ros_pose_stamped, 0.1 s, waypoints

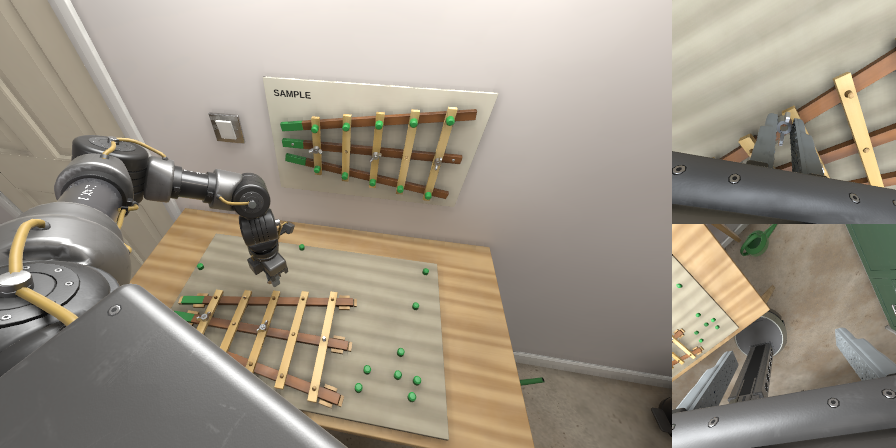R 453 -358 539, 0 0 -100, 0 -100 0, 110. L 406 432 87, 0 0 -100, -29 -96 0, 16. Base. Head 33 47. Camera 118 44 781, 58 37 -73, 54 -84 0
right_pose: {position: {x: 0.4533, y: -0.3578, z: 0.5391}, orientation: {x: 1.000, y: 0.000, z: 0.000, w: 0.000}}
right_gripper: {position: 0.1100}
left_pose: {position: {x: 0.4056, y: 0.4317, z: 0.0868}, orientation: {x: -0.990, y: 0.144, z: -0.002, w: 0.002}}
left_gripper: {position: 0.0162}
base: {forward: 0.0000, left: 0.0000, turn_left: 0.000}
head: {pan: 0.571, tilt: 0.813}

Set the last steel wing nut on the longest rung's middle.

right_pose: {position: {x: 0.4532, y: -0.3581, z: 0.5391}, orientation: {x: 1.000, y: 0.000, z: 0.000, w: 0.000}}
left_pose: {position: {x: 0.3845, y: 0.3382, z: 0.0866}, orientation: {x: -0.992, y: 0.128, z: 0.001, w: 0.000}}
left_gripper: {position: 0.0000}
base: {forward: -0.0010, left: 0.0000, turn_left: -0.001}
